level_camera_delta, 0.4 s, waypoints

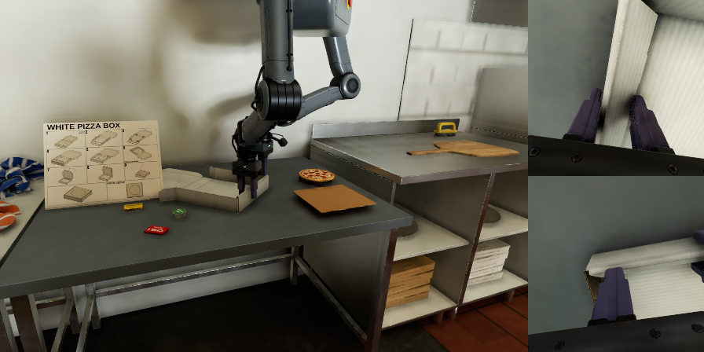R 2 382 1206, 0 100 1, -38 0 -92, 0. L -49 428 1091, 3 100 -1, -92 4 38, 37. Base. Camera 461, 1 31 95, 100 -2 0

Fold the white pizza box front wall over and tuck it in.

R502500499500500500501 L508508495500500502488 B500500500
